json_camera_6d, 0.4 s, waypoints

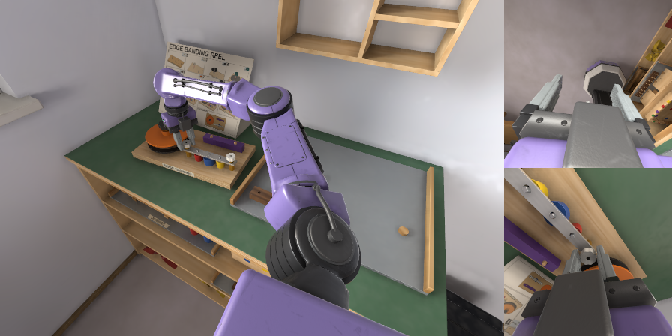R -224 -84 814, 1 72 70, -80 42 -43, 33. L -456 448 173, 0 72 70, 39 -64 66, 94. Base. Head -67 44. Camera 1392, 0 -72 -70
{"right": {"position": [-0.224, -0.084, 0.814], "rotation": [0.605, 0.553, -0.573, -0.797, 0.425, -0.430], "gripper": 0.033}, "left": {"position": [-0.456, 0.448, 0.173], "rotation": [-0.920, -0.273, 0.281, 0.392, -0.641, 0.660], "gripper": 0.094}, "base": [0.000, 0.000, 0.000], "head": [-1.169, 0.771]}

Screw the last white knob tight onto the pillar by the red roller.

{"right": {"position": [-0.223, -0.084, 0.814], "rotation": [-0.303, 0.664, -0.683, -0.953, -0.211, 0.218], "gripper": 0.025}, "left": {"position": [-0.456, 0.448, 0.173], "rotation": [-0.920, -0.274, 0.280, 0.392, -0.641, 0.660], "gripper": 0.094}, "base": [0.000, 0.000, 0.000], "head": [-1.166, 0.771]}
